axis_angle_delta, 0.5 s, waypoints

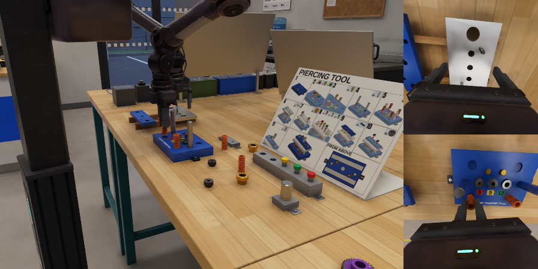R 287 43 81, 0 0 -100, -4 -100 0, 18. L 489 288 58, 0 0 -100, 99 -17 0, 110. Base. Camera -219 -888 403, 55 77 -33, 81 -58 -1

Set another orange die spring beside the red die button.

right position: 0.0 -0.1 -0.8; gripper: 0.7
left position: 0.0 0.0 0.0
base: 0.0 0.0 0.0
